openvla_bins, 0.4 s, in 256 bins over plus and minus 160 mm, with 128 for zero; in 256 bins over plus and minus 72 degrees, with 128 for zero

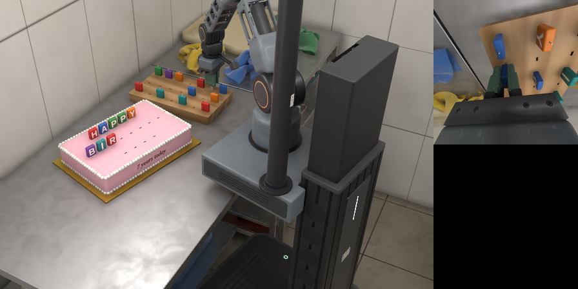R -17 -230 1951, 0 79 61, -48 54 -69, 11. Base. Camera 1082, 0 -79 -61

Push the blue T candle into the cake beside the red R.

125 96 98 128 130 129 0 128 128 128
